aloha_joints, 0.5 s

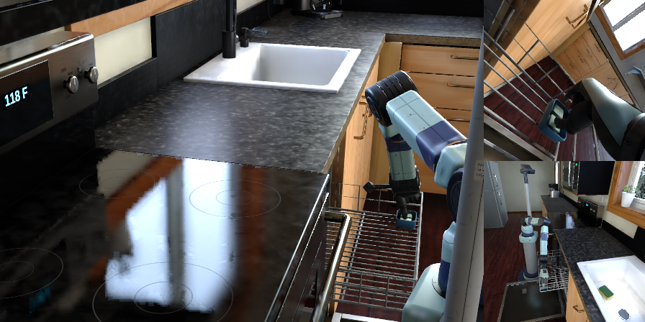R joints -46 77 -27 73 26 -14 0, 690 308 608, 32 -10 -94, 90 33 27, 22, tips 15 21 124, 15 73 125, 7 43 74, -10 41 65, -21 39 60. Camera -1157 -119 1469, 82 44 -36, 47 -88 1
[-0.795, 1.350, -0.476, 1.268, 0.454, -0.251, -0.006, 0.23, 0.015, 0.021, 0.124, 0.015, 0.073, 0.125, 0.007, 0.043, 0.074, -0.010, 0.041, 0.065, -0.021, 0.039, 0.060]

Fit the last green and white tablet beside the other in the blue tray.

[-0.818, 1.243, -0.478, 1.361, 0.433, -0.239, -0.015, 0.28, 0.015, 0.015, 0.124, 0.015, 0.077, 0.125, 0.007, 0.043, 0.074, -0.010, 0.040, 0.066, -0.021, 0.039, 0.059]
